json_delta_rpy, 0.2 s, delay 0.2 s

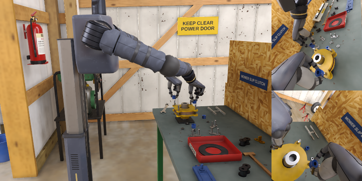R 568 149 155, -1 0 -100, 82 57 -1, 10, tips 15 29 124, 16 62 126, 7 45 63, -10 42 56, -22 41 51. L 461 255 151, 0 0 -100, -76 65 0, 10, tips 15 -29 124, 16 -64 126, 7 -45 63, -10 -43 56, -22 -41 51. Base. Camera 255 -1214 553, -3 97 -24, 100 2 -3

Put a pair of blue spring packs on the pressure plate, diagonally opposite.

{"right": {"grip": 0.00, "thumb": {"thumb_x": 1.0, "thumb_y": 0.1, "thumb_z": 0.8}, "index": {"index_x": -1.1, "index_y": 1.0, "index_z": 0.6}}, "left": {"position": {"x": -0.3, "y": -0.3, "z": -0.2}, "grip": 0.00}}
